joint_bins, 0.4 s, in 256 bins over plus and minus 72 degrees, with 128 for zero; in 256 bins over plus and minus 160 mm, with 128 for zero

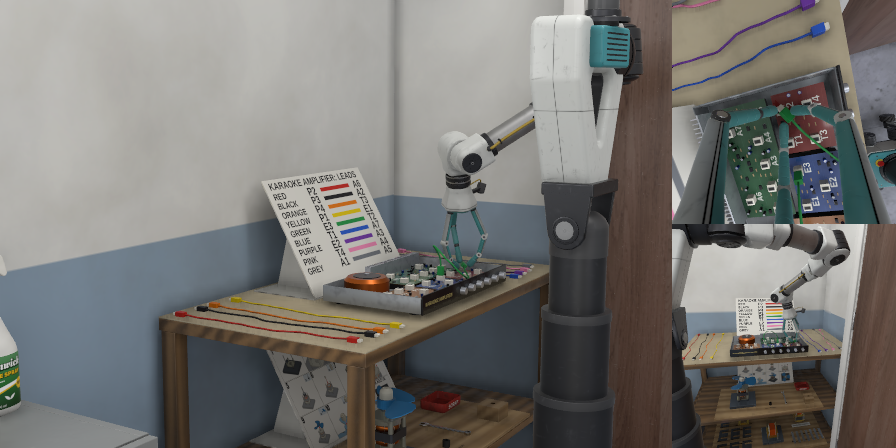R joints 84 72 -119 107 61 -66 -88, 484 -515 893, 7 -25 -96, -70 67 -23, 23, tips 0 -18 200, 15 9 199, -15 9 200. Torso joints 497. Base. Camera -606 1649 1345, 55 -82 -15, -83 -56 0

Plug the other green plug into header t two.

124 109 125 121 124 102 147 33 128 128 128 128 128 128 128 128 128 128 128 128 128
